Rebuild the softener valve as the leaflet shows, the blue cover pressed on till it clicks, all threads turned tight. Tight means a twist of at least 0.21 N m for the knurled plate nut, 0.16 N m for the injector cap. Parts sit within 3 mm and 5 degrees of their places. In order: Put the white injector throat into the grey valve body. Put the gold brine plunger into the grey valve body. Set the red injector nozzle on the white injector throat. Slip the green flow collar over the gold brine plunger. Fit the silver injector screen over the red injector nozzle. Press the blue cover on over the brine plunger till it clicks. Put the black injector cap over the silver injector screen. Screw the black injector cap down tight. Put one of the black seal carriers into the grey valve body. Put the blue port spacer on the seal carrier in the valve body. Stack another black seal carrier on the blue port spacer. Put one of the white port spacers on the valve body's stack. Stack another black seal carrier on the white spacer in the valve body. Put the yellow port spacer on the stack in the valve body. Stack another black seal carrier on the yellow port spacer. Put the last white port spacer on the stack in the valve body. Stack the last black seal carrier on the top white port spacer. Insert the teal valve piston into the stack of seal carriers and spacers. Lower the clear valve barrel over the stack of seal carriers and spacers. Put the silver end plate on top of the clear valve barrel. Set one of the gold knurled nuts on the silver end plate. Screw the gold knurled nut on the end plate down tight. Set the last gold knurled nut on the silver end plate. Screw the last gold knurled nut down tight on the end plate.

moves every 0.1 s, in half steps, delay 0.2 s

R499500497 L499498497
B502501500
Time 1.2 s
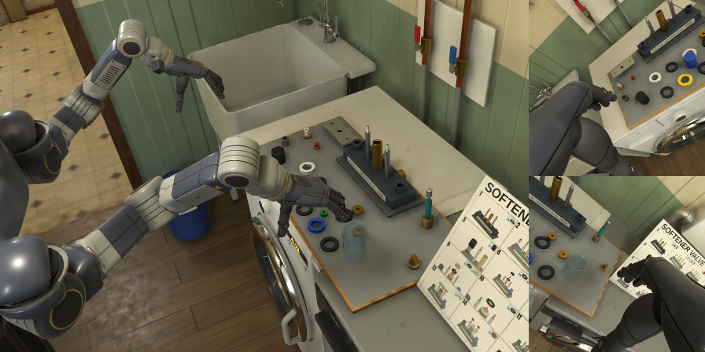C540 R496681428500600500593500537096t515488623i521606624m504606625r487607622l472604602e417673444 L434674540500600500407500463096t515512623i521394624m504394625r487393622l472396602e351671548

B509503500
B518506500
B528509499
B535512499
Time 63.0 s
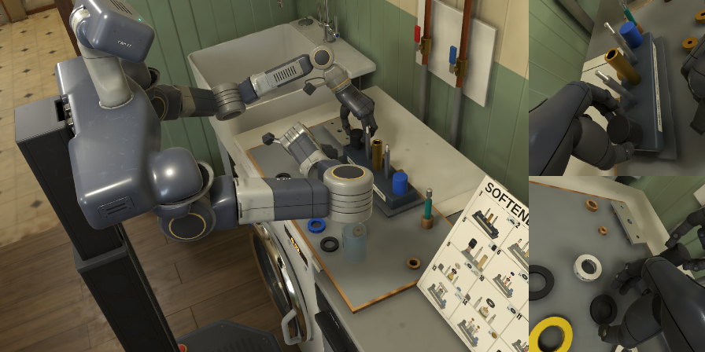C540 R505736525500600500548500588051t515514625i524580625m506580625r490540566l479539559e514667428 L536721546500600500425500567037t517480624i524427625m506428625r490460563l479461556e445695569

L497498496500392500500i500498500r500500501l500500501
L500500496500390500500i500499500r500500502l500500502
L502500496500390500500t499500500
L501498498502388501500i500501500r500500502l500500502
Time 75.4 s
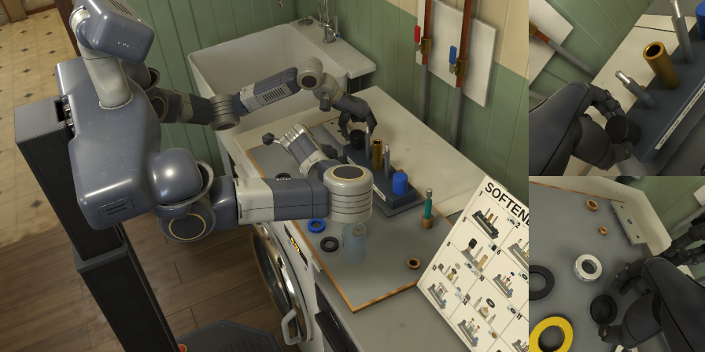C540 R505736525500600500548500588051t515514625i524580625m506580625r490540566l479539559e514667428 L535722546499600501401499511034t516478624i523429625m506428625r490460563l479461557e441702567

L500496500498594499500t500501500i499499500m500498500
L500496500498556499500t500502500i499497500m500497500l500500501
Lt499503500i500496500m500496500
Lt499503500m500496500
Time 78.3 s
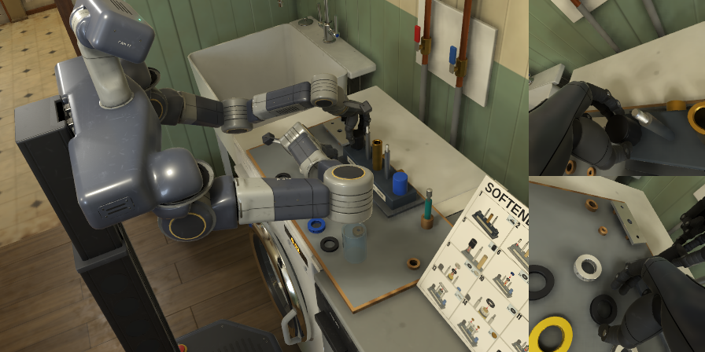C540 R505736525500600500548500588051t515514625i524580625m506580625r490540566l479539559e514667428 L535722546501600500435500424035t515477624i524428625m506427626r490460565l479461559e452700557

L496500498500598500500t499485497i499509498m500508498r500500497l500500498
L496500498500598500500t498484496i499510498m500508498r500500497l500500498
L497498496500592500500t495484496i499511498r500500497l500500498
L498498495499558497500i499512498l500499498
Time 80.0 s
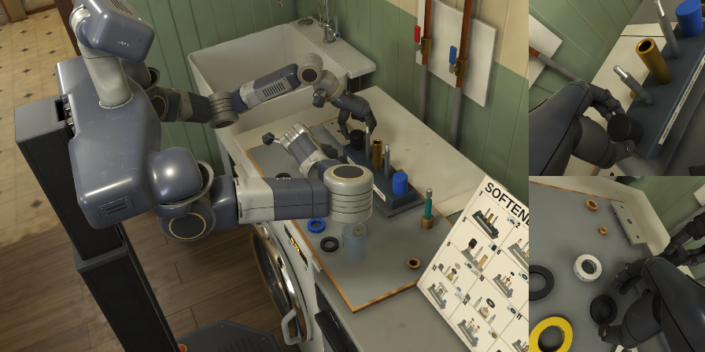C540 R505736525500600500548500588051t515514625i524580625m506580625r490540566l479539559e514667428 L535722547500600500402500517033t519477624i525428626m505431625r490457556l478458551e440701569

Lt501500500i500499500m500499500
Lt500502500i500499500m500498500
Lt500503500i500498500m500497500
Lt499504500i500497500m500497500
Lt498504500i500496500m500495500r500501502l500501502
Lt497503500i500498500m501495500r500501504l500501503
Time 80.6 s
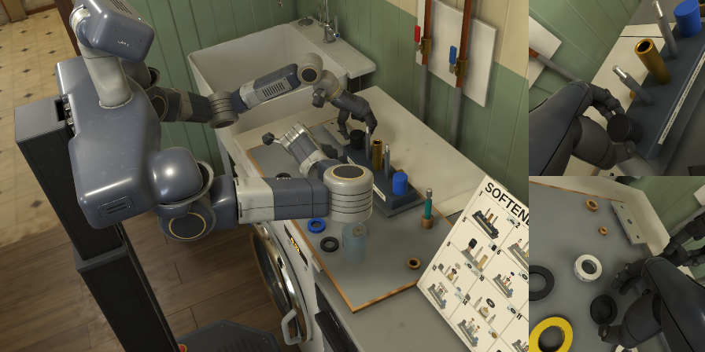C540 R505736525500600500548500588051t515514625i524580625m506580625r490540566l479539559e514667428 L535722547500600500402500518038t519479624i524425626m505427625r490457556l478458551e440701569

Lt497502500m501497500r500503505l501503504
Lr500501506l501501505
Li499500500
Lt499500500r500500504l500500503
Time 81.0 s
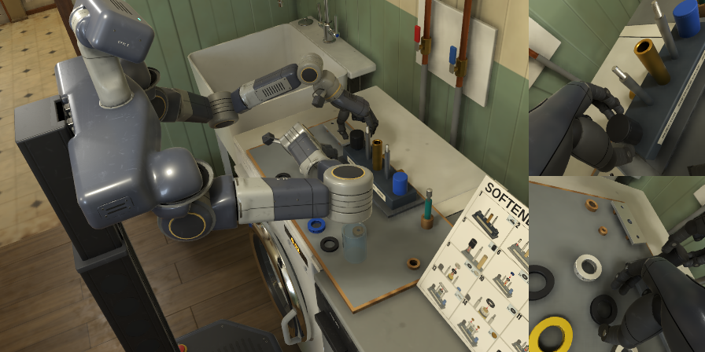C540 R505736525500600500548500588051t515514625i524580625m506580625r490540566l479539559e514667428 L535722546500600500402500519045t516483624i524423626m506422625r490460560l478461555e440701569

hold
Lr500500502l500500502
hold
L498498499r500500501
L498498499500504500500
hold
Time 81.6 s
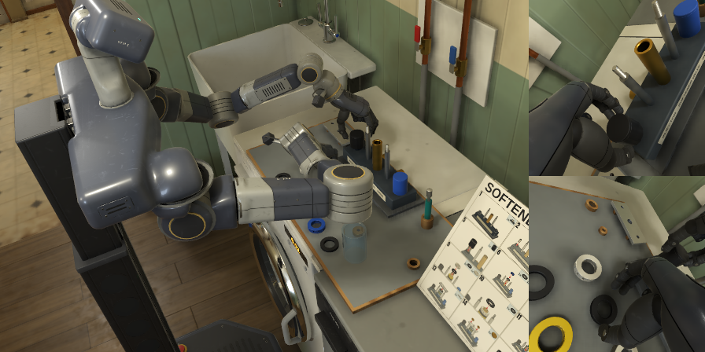C540 R505736525500600500548500588051t515514625i524580625m506580625r490540566l479539559e514667428 L535722547500600500402500519046t515483624i523423626m506423625r490459565l478461559e440701569

L498498499
hold
hold
R496512498 L497476496
R496524498 L494454495500502500500t500503500i500498500m500498500
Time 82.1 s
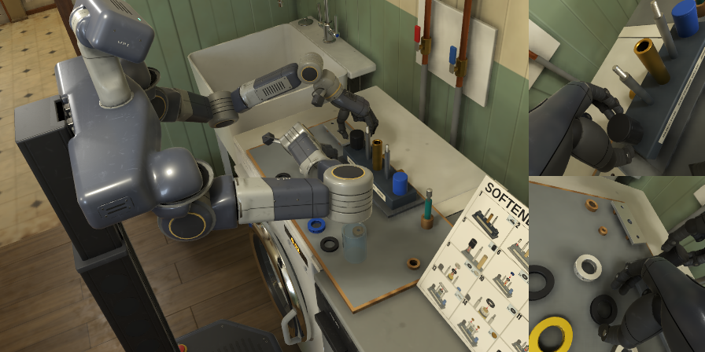C540 R505736525500600500548500588051t515514625i524580625m506580625r490540566l479539559e514667428 L535721547500600500402500520046t515483624i523423626m506423625r490460566l478461559e440701569

R496524498 L477446501500504500500
R496516498t500504500i500496500m500496500 L454454515502504501500i500498500m500498500
R498508499t500505500i500495500m500495500 L433482526500506500500
Rt500505500i500495500m500495500 L418516532500510500500
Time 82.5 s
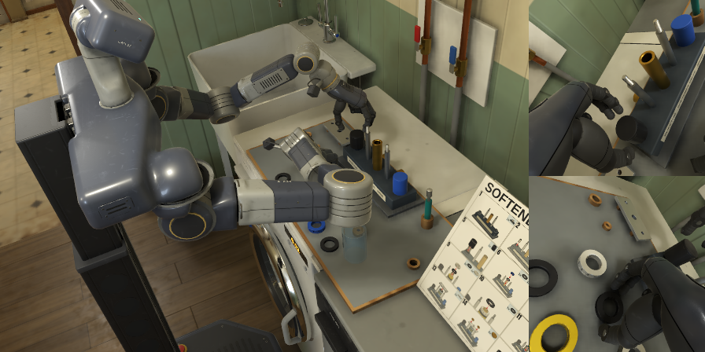C540 R504741525500600500548500588050t515514625i524580625m506580625r490540566l479539559e514670428 L532713547500600500402500522049t515485624i524421626m506421625r490460566l478461559e441698570

Rt500505500i500495500m500495500 L412532536500512500500e423542510
Rt500505500i500495500m500495500 L412534536499510502500e421540504
Rt500506500i500495500m500495500 L413534534499510502500e422538494
R501502498t500502500i500499500m500499500 L413534534500510500500
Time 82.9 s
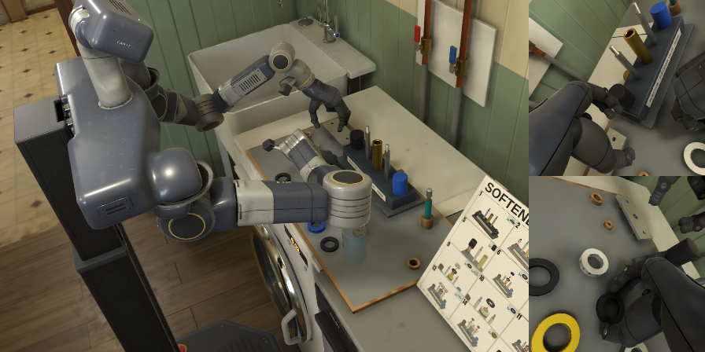C540 R504741525500600500548500588042t515516625i524573625m506573625r490540566l479539559e514670428 L514716555501600500404501529050t515486624i524421626m506420625r490460566l478461559e427704573

Rt501505499m500499499r500501498l500500499 L413532534502510501500
R499504497r500500497l500500498 L413534534501510503500
R499506497t500507499i500497499m500497499 L416538531499510502500
R499502497r500500497l500500498 L427544528499510502500
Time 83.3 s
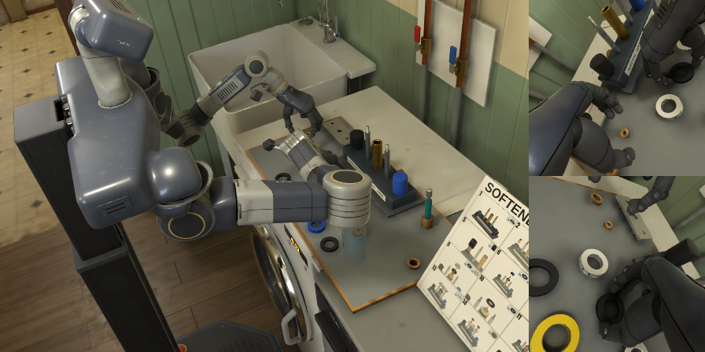C540 R504741525500600500548500588041t515516625i524572625m506572625r490540565l479539559e514670428 L495723562501600500407501536051t515486624i524421626m506420625r490460566l478461559e410713570

R499482497 L454546519
R501454498e505472496 L480544508
R505422498e506452492 L494526499
R511406497e506440488 L499508497
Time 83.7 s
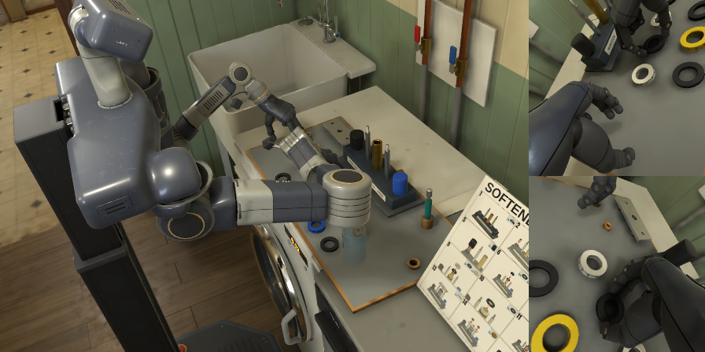C540 R504739525500600500548500588040t515517625i524572625m506572625r491540562l479540556e514670428 L483733568500600500409501541051t515486624i524421626m506420625r490460566l478461559e398720562

R535410493e506446480 L499498497
R561422491e500458473
R580432489e499464475
R584436489
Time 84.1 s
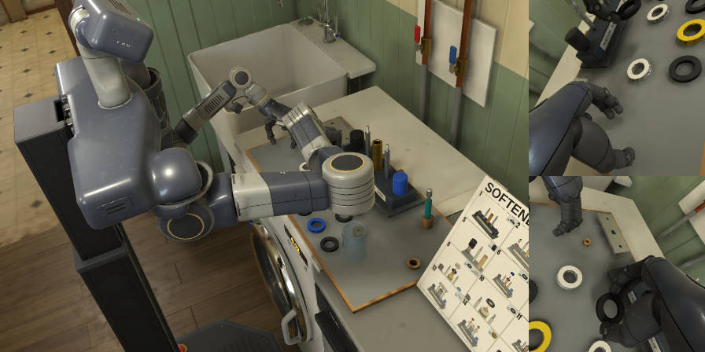C540 R510720524500600500548500588040t515517625i524572625m506572625r491540562l479540556e515659425 L482735568500600500409500541051t515486624i524421626m506420625r490460566l478461559e397722559

R582436489
R582436489
R582436489
R578444488e499484506
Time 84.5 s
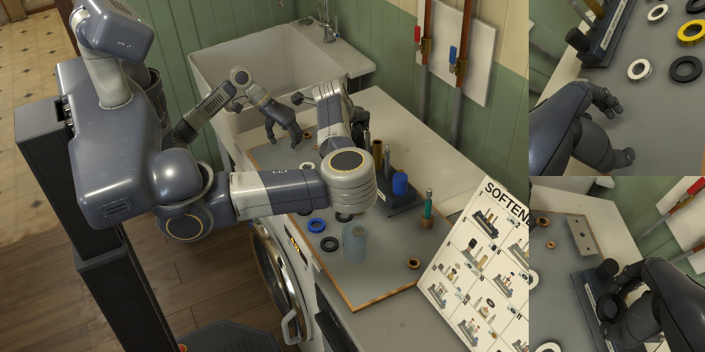C540 R528706522500600500548500588040t515517625i524572625m506572625r491540562l479540556e515652421 L483735568500600500409500540051t515486624i524421626m506420625r490460566l478461559e397722560

R559480490
R539516493
R520540497
R505544498
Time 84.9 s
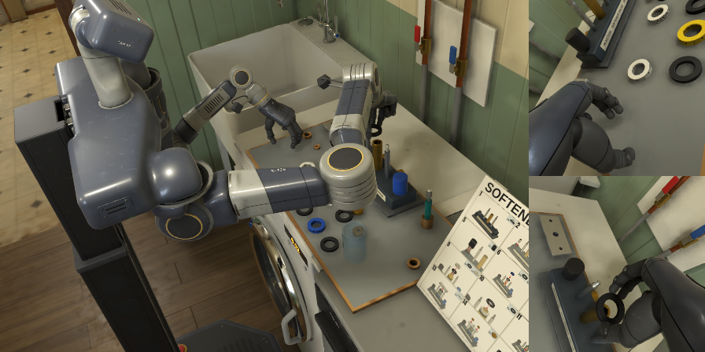C540 R543699521500600500548500588040t515517625i524572625m506572625r491540562l479540556e515650421 L482735568500600500409500540051t515486624i524421626m506420625r490460566l478461559e397722560

R496528498
hold
Rt502506500r499501499l500500499
hold
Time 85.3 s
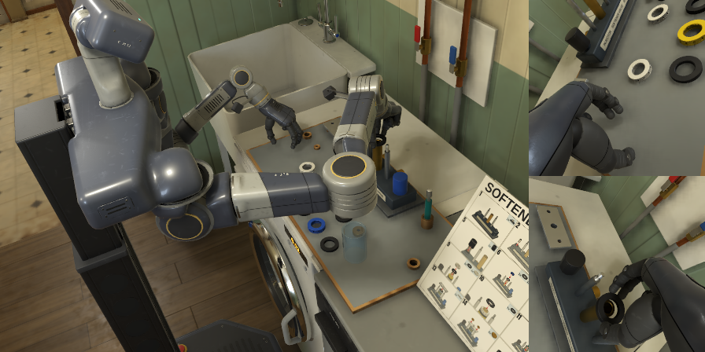C540 R545706521500600500548500588040t515517625i524572625m506572625r491540562l479540556e515655421 L483735568500600500409500540051t515486624i524421626m506420625r490460566l478461559e397722560

hold
R499500502
R501502503
R499506502t499506499i499497500
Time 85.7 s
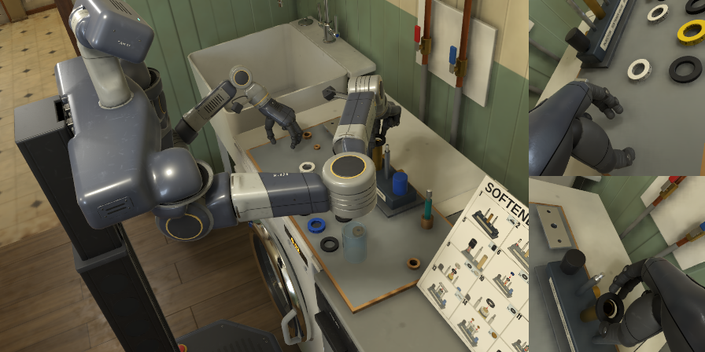C540 R545706521500600500548500588040t516517625i524572625m506572625r490541561l478540555e515655421 L482735568500600500409500540051t515486624i524421626m506420625r490460566l478461559e397722560

R498510499
R498512499
R498512499
hold
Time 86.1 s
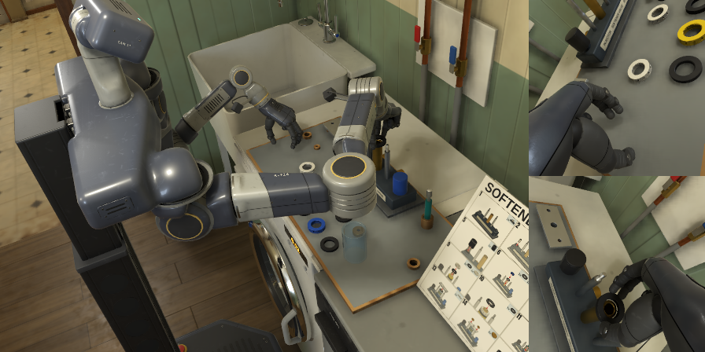C540 R545708521500600500548500588040t515517625i524572625m506572625r490541561l478540555e515656421 L482735568500600500409500540051t515486624i524421626m506420625r490460566l478461559e397722560

hold
R497500496
hold
R499502497 L500498496
R498518499 L503498477
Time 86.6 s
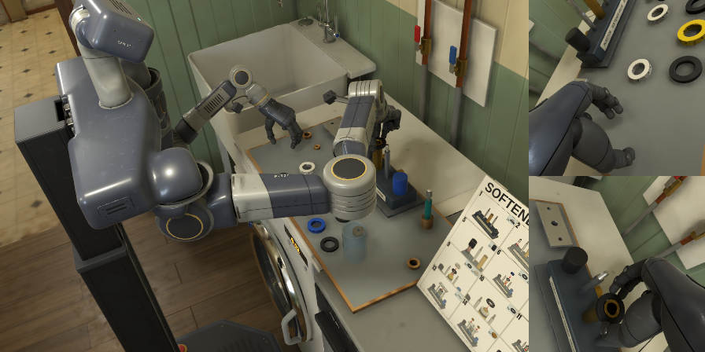C540 R545709521500600500548500588040t515517625i524572625m506572625r490541561l478540555e515657421 L482735568500600500409500540051t515486624i524421626m506420625r490460566l478461559e397722560

R498540499e500516504 L508498454
R499558497e500524504 L513498428e506510483
R499564497e499532506 L515498409e510512480
R497560496e497534505 L517496401e515512479
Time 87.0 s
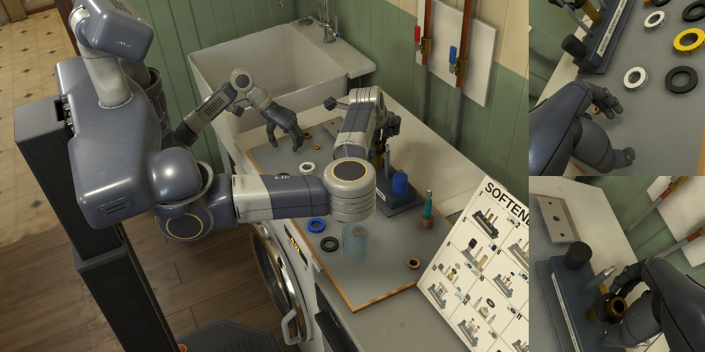C540 R545715521500600500548500588040t515517625i524572625m506572625r490541561l478540555e515659422 L484735561500600500409500540051t515486624i524421626m506420625r490460566l478461559e398723558

R499546497t500504500i500498500m500498500e497526505 L518496399e520510479
R498526499t500501500i500499500m500499500 L517496401e524508483
Rt500499500i500501500m500501500 L516498403e526506489
R499500497t500498500i500502500m500502500 L516498403
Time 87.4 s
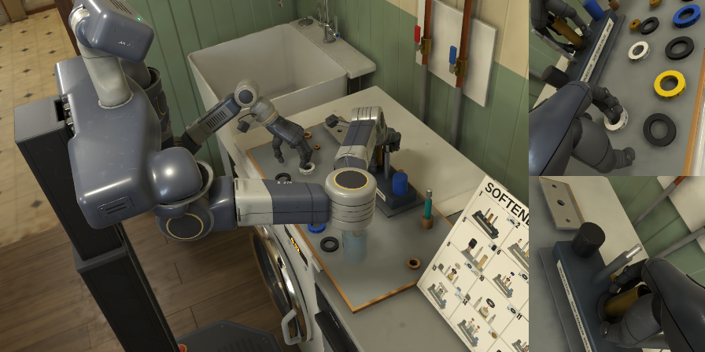C540 R545727521500600500548500588040t515516625i524572626m506572625r490541561l478540555e515665422 L488735540500600500409500540051t515486624i524421626m506420625r490460566l478461559e401725553

R499494497t500497500i500504500m500504500 L517496401
R498474499t500496500i500504500m500504500 L517496401
R498448499t500499500i500505500m500505500r500500502l500500502 L517498401
R496420498t500501500l501499502e504460502 L516498403
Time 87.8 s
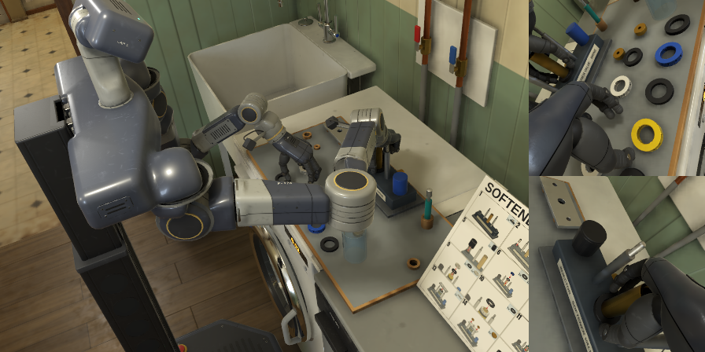C540 R545727521500600500548500588046t515514625i524575626m506575625r490541561l478540555e515666422 L492734519499600500409500540051t515486624i524421626m506420625r490460566l478461559e408726551

R496404495l501499503e504452497 L518496404
R491408486500496500500r500500502l500500502 L518498404
R483430471499490502500i500501500m500501500r500500502l500500502 L516500407e571484489
R470468444499478502500r500500502e495494444 L512506425
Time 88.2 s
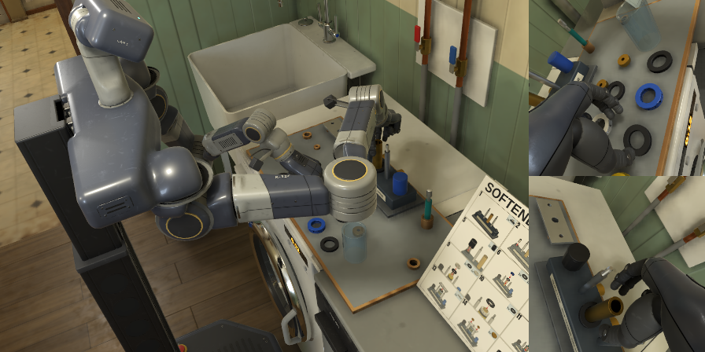C540 R545710521500600500548500588050t515514625i524579626m506579626r490541563l479539558e515658421 L497734498499600500409499540051t515486624i524421626m506420625r490460566l478461559e420724550

R457502422500468500500e490516418 L508510450
R452516410500466500500r500499501e483526406 L502508474
R453524413500466500500e478534412
R465548437500474500500e479546440
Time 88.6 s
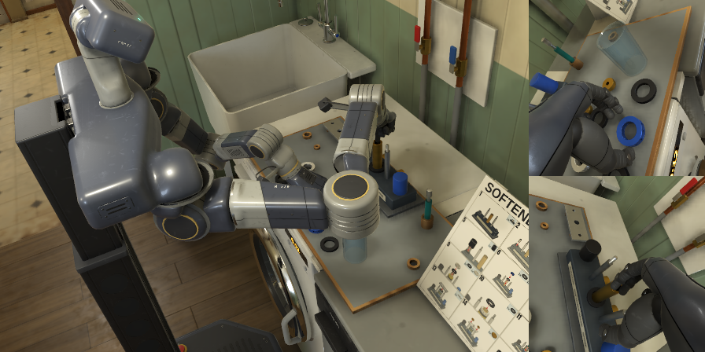C540 R538705508500600500532500595050t515514625i524580626m506580626r490541565l478539559e514656409 L499736484499600500409499540051t515486624i524421626m506420625r490460566l478461559e431721547

R479570462500484500500e484550465
R488572485
R494558495499498502500
R497530501
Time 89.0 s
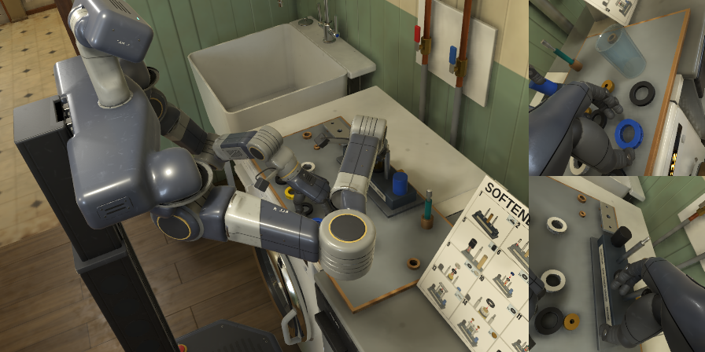C540 R532716495501600500516500599050t515514625i524580626m506580626r490540566l478539559e510664395 L499736483500600500409500540051t515486624i524421626m506420625r490460566l478461559e431721547

hold
hold
hold
hold
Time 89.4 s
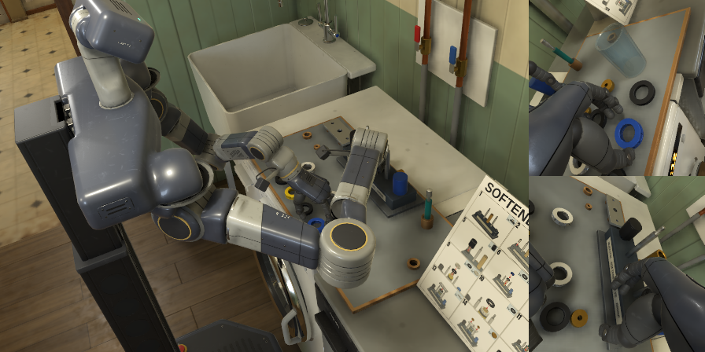C540 R532722495500600500516500599050t515514625i524580626m506580626r490540566l478539559e509669394 L499736483500600500409500540051t515486624i524421626m506420625r490460566l478461559e432722547

hold
R499498502 L499498502
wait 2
R497500501 L497500501
hold
R499502497 L497502501
R506512480 L497512501
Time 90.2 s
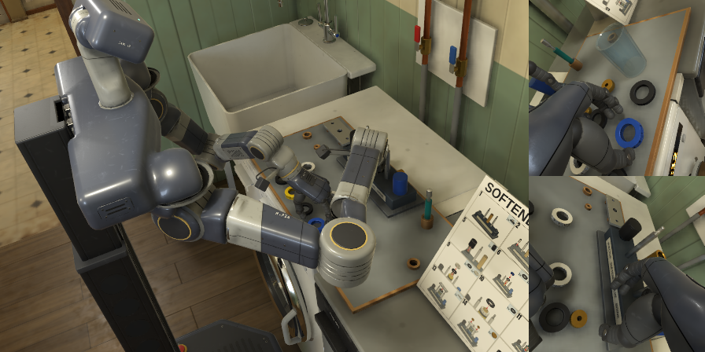C540 R532722495500600500516500599050t515514625i524580626m506580626r490540566l478539559e509669395 L499736483500600500409500540051t515486624i524421626m506420625r490460566l478461559e432722547

R513526457 L496524500t500495500i500504500m500504500
R522542435e475526458 L496526498t500494500i500505500m500505500
R526552423e468528452 L498520499i500505500m500505500
R522548435 Lt500496500i500506500m500505500
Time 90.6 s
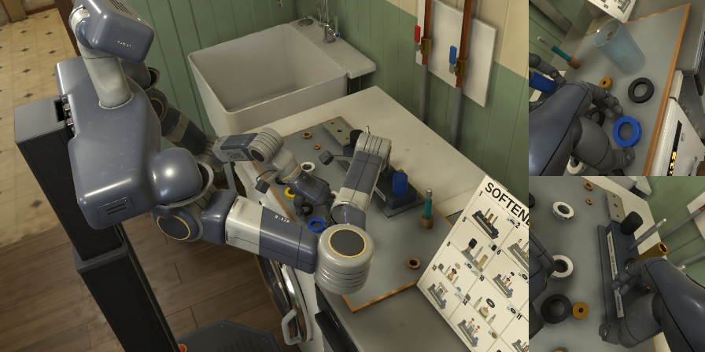C540 R534725491500600500516500599050t515514625i524580626m506580626r490540566l478539559e507672391 L499739484500600500409500541049t515485624i523421626m506421625r490460566l478461559e429723547

R513540457 Lt499500500i500501500m500501500
R506522480 Lt500495499i500502499m500502499r500500499l501500499
R500506496 Lt501491499i500504499m500503499r500500497l501500497
hold
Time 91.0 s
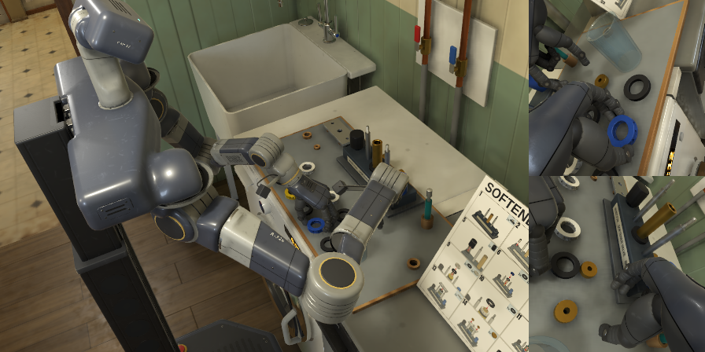C540 R539735477500600501516499599050t515514625i524580626m506580626r490540566l478539559e501678383 L499741483500600500409500540041t515482625i524426626m506425626r490460566l478461559e427724546

L497498501t501491499m500504499r500500497
L499480502i499505500m500505499r500500497l501500498
L504456505l501500498
L521440520i499505499r500500497l500500498
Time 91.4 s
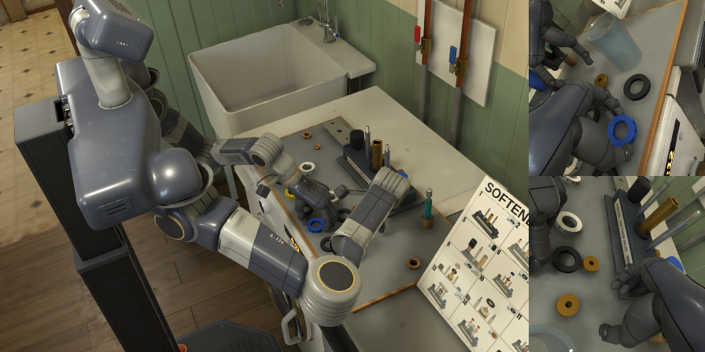C540 R539736477500600500516500599050t515514625i524580626m506580626r490540566l478539559e501679383 L499741484500600500409500540040t515480624i524426625m506425625r490460563l479460557e428724546

L540436536500498500500r500500497l500500498
L555440546500496500500
L561444552500496500500r500499497l500499498
L562446554500496500500e544452527
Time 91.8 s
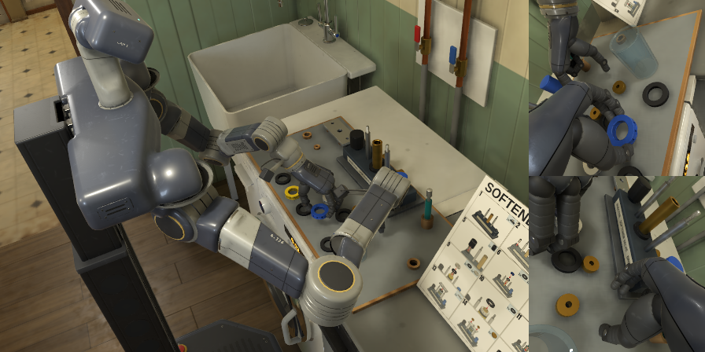C540 R539736477500600500516500599050t515514625i524580626m506580626r490540566l478539559e501679383 L504730488500600500408500540040t515481624i524426625m506426625r490460560l479460554e436718549

L562446554501496498500
L562446554499496497500r499499499l500499499
L561446552498496499500
L563446553500496500500
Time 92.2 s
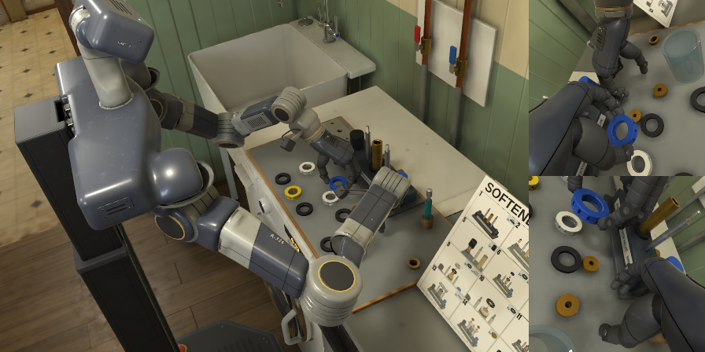C540 R539736477500600500516500599050t515514625i524580626m506580626r490540566l478539559e501679383 L518718499500600500407500537040t515481624i524426625m506426625r490459557l479459552e446708554

L562446554501496498500r500498499l500499499
L562446554501496498500
L558452553
L550474544500498500500e522458505
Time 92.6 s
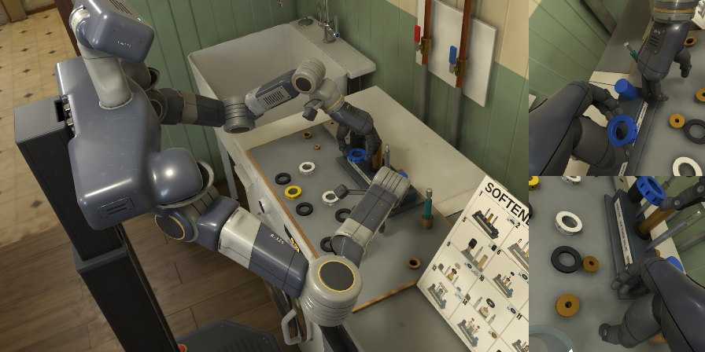C540 R539736477500600500516500599050t515514625i524580626m506580626r490540566l478539559e501678383 L532707510500600500406500535040t515481624i524426625m506426625r490458556l478458551e454698557

L539500534
L521522520501498498500
L505534507
L496524503
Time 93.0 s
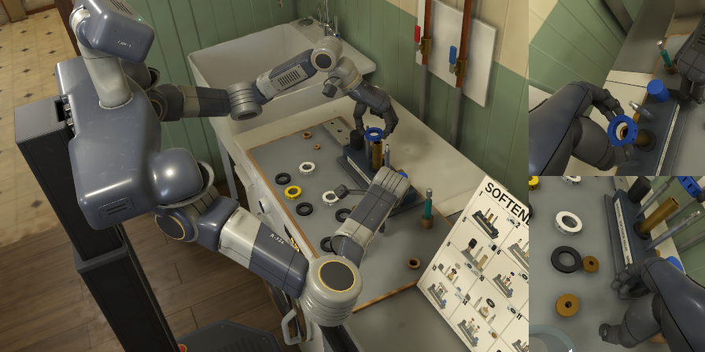C540 R539736477500600500516500599050t515514625i524580626m506580626r490540566l478539559e501678383 L544701520499600500406499533040t515481624i524426625m506426625r490457556l478458551e459689558

hold
L497500501
L498500499
R498500499
